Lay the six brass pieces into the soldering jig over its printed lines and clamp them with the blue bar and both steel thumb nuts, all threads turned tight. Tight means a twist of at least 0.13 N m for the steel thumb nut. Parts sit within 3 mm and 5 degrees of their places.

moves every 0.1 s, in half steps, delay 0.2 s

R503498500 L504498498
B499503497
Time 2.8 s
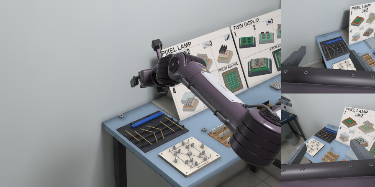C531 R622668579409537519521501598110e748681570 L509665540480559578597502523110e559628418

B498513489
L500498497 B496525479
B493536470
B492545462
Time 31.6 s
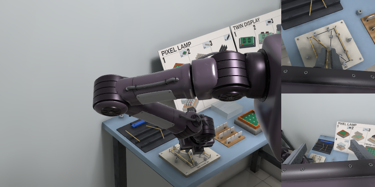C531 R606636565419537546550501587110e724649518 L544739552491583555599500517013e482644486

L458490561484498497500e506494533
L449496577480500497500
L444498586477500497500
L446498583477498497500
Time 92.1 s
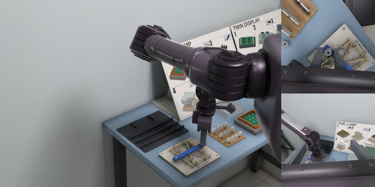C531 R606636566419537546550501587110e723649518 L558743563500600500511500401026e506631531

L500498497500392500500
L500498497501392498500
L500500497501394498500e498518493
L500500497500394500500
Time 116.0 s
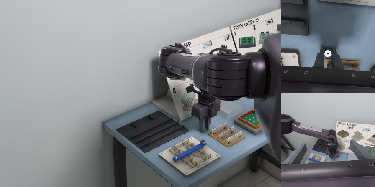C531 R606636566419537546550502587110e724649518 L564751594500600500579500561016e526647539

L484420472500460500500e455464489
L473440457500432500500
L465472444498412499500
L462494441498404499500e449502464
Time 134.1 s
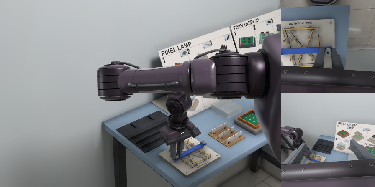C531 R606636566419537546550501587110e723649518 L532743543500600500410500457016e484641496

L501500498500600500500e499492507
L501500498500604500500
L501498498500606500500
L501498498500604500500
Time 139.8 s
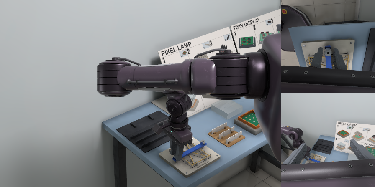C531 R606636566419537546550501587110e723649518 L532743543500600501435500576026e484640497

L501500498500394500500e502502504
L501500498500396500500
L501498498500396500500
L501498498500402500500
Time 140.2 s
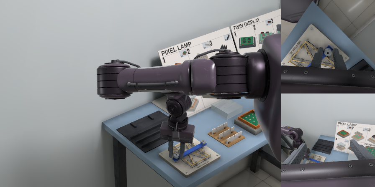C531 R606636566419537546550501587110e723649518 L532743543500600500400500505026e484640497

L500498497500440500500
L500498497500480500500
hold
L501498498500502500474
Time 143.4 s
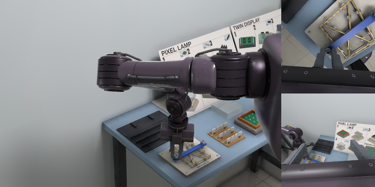C531 R606636566419537546550502587110e724649517 L532743543500600501591500459016e484636499

L500498497499604502500
L500498497500606500500
L500498497500606500500
L500498497500604500500e504492511
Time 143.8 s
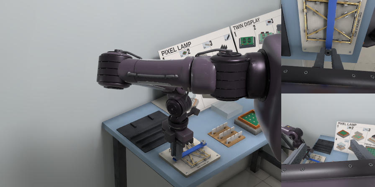C531 R606636566419537546550502587110e723649518 L532743543500600500543500410016e484634501

L500498497500604500500
L500498497502598501510
L500498497502560501500
L500498497500520500500
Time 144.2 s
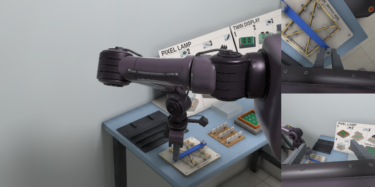C531 R606636566419537546550502587110e723649518 L532743543500600500466501406016e485633502

hold
hold
hold
hold
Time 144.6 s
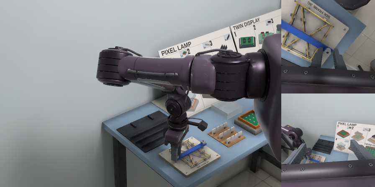C531 R606636566419537546550501587110e723649518 L532743543500600500458500409026e485633502

hold
hold
hold
L504498498
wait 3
L500498497500456500500
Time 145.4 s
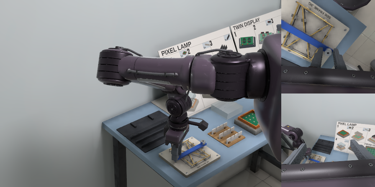C531 R606636566419537546550501587110e723649518 L532743543500600500458500409026e485633502

L500500497500412500500
L501500498500398500500e502502504
L500498500500398500500
L500498500500398500500
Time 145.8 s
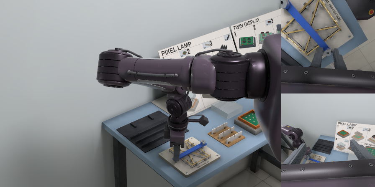C531 R606636565419537546550501587110e723649518 L532743543500600500510500401026e485634501

L501500498500398500500
L501498498500398500500
L500498497500398500500
L501498498500398500500
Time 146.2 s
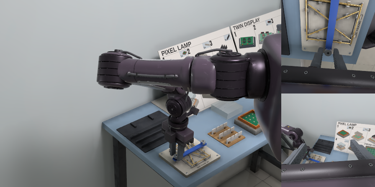C531 R606636566419537546550501587110e723649518 L532743543500600500578500437026e484635500

L501498498500398500500e503502505
L501500498500396500500
L503500500500396500500
L503498497500398500500
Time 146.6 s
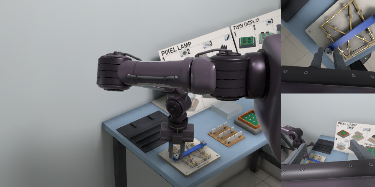C531 R606636566419537546550501587110e723649518 L532743543500600500598499521026e484636500

L501498498500398500500
L500498497500398500500
L500498497500398500500
L501498498500398500500
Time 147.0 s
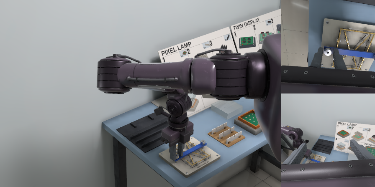C531 R606636566419537546550501587110e723649518 L532743543500600500562499579026e484638498

L501500498500398500500e503502505
L501500498500398500500
L501498498500398500500
L500498497500398500500
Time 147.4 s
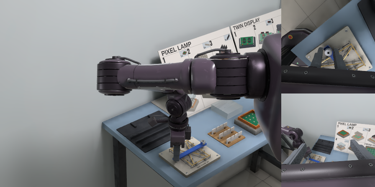C531 R606636566419537546550501587110e723649517 L532743543500600501487499599026e484638498

L501498498500404500500
L501500498500442500500
L501498498500480500500
L501498498
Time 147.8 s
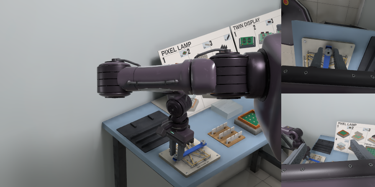C531 R606636566419537546550501587110e724649517 L532743543500600501430500571026e484640497

L501498498500500500474
hold
hold
hold
hold
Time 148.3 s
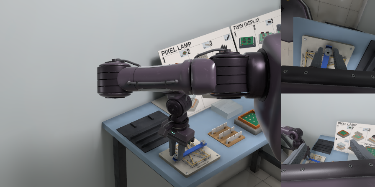C531 R606636566419537546550501587110e724649517 L532743543500600500429500570026e484640497

hold
L501500498500508500500
L501500498500544500500
L501500498500584500500e501494508
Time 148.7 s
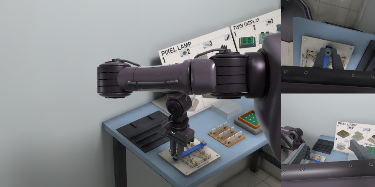C531 R606636566419537546550501587110e724649517 L532743543500600500431500572017e484640497

L501500498500600500500
L501500498500602500500
L501500498500602500500
L501500498500604500500
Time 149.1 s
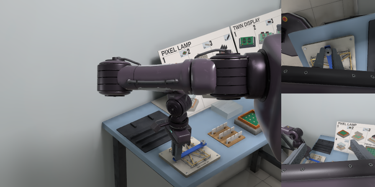C531 R606636565419537546550501587110e723649518 L532743543500600500494500600017e484639498

L501500498500604500500e501492508
L501500498500602500500
L501500498500602500500
L501500498500602500500
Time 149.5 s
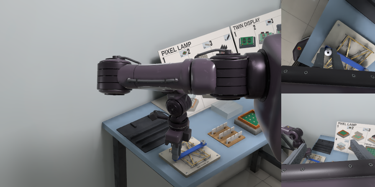C531 R606636566419537546550501587110e723649518 L532743543500600500567500574017e484637499

L501498498502602501500
L501498498502604501500e501490508
L501498498500604500500
L501498498500602500500
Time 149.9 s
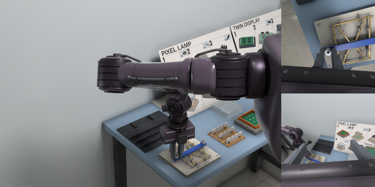C531 R606636566419537546550501587110e723649518 L532743543500600500599500514017e484636500

L501498498500602500500
L501498498500602500500
L501498498500602500500
L501498498500604500500e502492510
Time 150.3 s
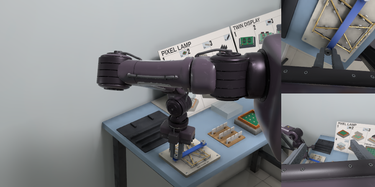C531 R606636566419537546550501587110e723649518 L532743543500600500573500432017e484635500

L501498498500604500500
L501498498500602500500
L501498498500602500500
L501498498500598500510
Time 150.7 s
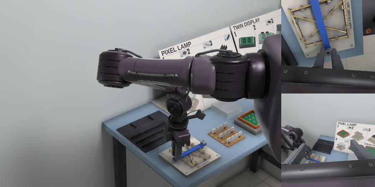C531 R606636566419537546550501587110e723649518 L532743543500600500503500400016e485634502

L501498498500560500500
L501498498500520500500
hold
hold
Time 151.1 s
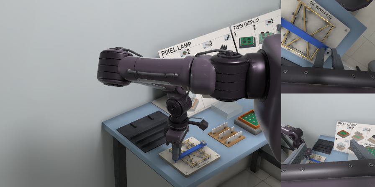C531 R606636566419537546550501587110e723649518 L532743543500600500458500409024e485633502

L500500497
hold
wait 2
L501476498e497484500
L498454499502498501500
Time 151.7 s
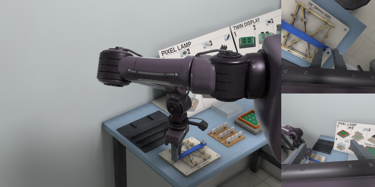C531 R606636566419537546550501587110e723649518 L532743543500600500458500409026e485633502

L484442500507490501500
L467440499513478503540
L448452501522464505540
L432468504529452505540
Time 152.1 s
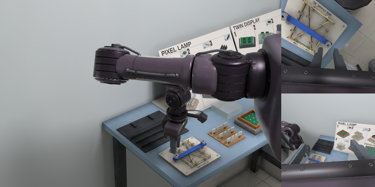C531 R606636566419537546550502587110e723649518 L528731543499600505466505406026e481628494

L427474505529448505540
L425476504529448505538
L425474504531448507500
L426474502531450507500
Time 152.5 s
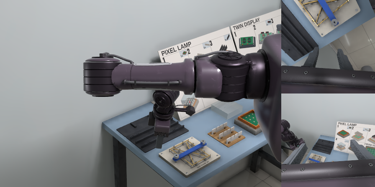C531 R606636565419537546550501587110e723649518 L512725544489596525503525403060e478626473

L425474501531450507500
L425474501531450507500
L438478501525458507500e508502465
L456484498517470504500
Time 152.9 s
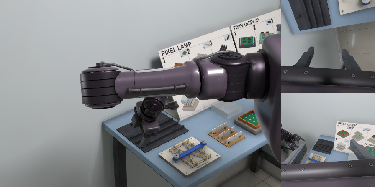C531 R606636565419537546550501587110e723649518 L493719545469587540540549423070e479624459

L477490500509484502500
L494496498
hold
L503498497502500501500
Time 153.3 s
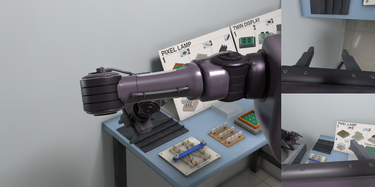C531 R606636566419537546550501587110e723649518 L488718545464584541547554430070e480625455

hold
hold
hold
hold
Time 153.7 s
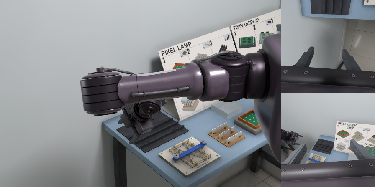C531 R606636565419537546550501587110e723649518 L489717545464583541547555431070e480625455

hold
hold
hold
hold
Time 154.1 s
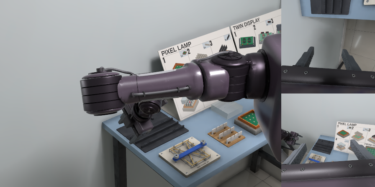C531 R606636566419537546550501587110e723649518 L489718545464584541547555431070e480625455

hold
hold
hold
hold
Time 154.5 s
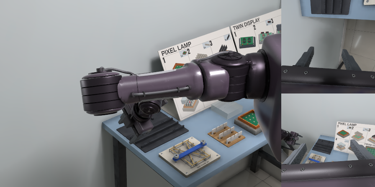C531 R606636566419537546550501587110e723649518 L489718545464584541547555431070e480625455

done
